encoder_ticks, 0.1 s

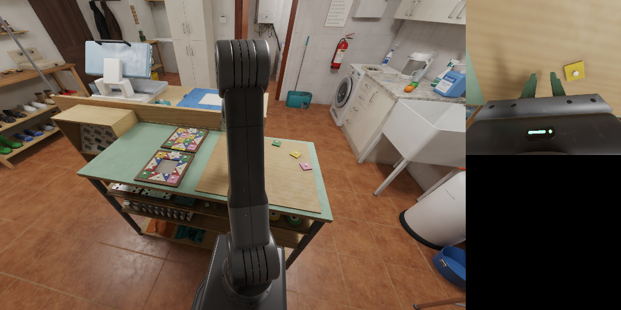R joints -19 36 93 0 50 8, 516 93 82, 0 1 -100, 20 -98 -1, 28. Torso joints 478. Base. Head 11 42. Camera -86 17 666, 73 15 -67, 20 -98 0
1828,2460,3110,2053,2620,2134,28,478,0,0,2048,2177,2525

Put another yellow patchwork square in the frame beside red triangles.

1894,2452,3131,2045,2609,2044,28,478,0,0,2048,2176,2525
